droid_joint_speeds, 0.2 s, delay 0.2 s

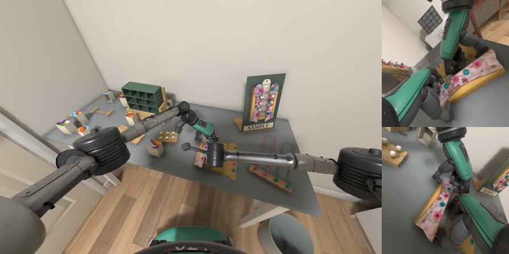R joints 62 40 -91 116 25 -86 101, 413 -86 3, -7 3 -100, 95 -32 -7, 31, tips 15 15 108, 16 79 108, 6 43 74, -10 40 66, -21 39 59. L joints 67 4 -76 42 110 -66 -87, 515 -82 12, -2 -16 -99, 30 94 -16, 30, tips 16 -14 108, 16 -76 108, 6 -43 74, -10 -40 66, -21 -39 59. Torso joints 281. Base. Head 0 41. Camera 118 0 537, 69 0 -72, 0 -100 0

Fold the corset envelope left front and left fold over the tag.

[0.00, 0.01, 0.00, 0.00, 0.00, 0.01, 0.00, 0.62, 0.000, 0.000, 0.000, 0.000, 0.000, 0.000, 0.000, 0.000, 0.000, 0.000, 0.000, 0.000, 0.000, 0.000, 0.000, -0.01, 0.30, -0.09, 0.60, -0.26, 0.52, 0.83, 0.80, 0.003, -0.041, -0.012, 0.004, 0.006, -0.012, 0.000, 0.000, 0.000, 0.004, -0.002, -0.006, 0.000, 0.000, 0.000, -0.001, 0.000, 0.000, 0.00, 0.00, 0.00]
